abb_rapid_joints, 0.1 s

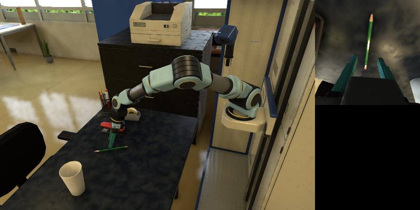R joints 36 56 -47 93 70 40 123, 438 -733 55, 17 -30 -94, 86 51 -1, 45. Torso joints 593. Camera 1123 -205 783, -79 -30 -53, -34 94 -4
MoveAbsJ [35.5,56.3,-47.5,93.3,70.3,39.9,123.1], vmax, fine, tool0;
g_MoveTo 45.2;
Set_torso [593.2];

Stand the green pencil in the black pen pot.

MoveAbsJ [35.2,54.8,-46.5,97.0,71.9,37.8,120.2], vmax, fine, tool0;
